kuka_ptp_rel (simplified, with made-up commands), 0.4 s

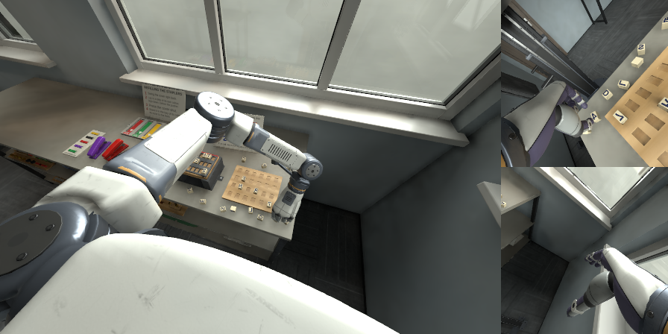R joints 16 141 -51 130 -37 8 156, 346 -472 304, 0 0 -100, 100 0 0, 96, tips 15 -12 123, 21 106 124, 4 106 125, -13 107 122, -28 104 102. L joints 82 7 -117 83 118 -81 -126, 380 20 62, 0 1 -100, 97 -23 0, 12, tips 15 -28 124, 15 -66 126, 6 -44 74, -10 -40 66, -21 -39 60. Torso joints 750. Base. Head 22 53. Camera 119 27 673, 56 23 -80, 38 -93 0

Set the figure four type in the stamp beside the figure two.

R: PTP_REL {A1 0.18, A2 -0.22, A3 -0.19, A4 -0.19, A5 -0.06, A6 0.16, A7 -0.14}
L: PTP_REL {A1 -0.64, A2 -0.73, A3 -0.03, A4 -0.89, A5 -0.27, A6 -0.06, A7 -0.21}
L: GRIP(11.7)
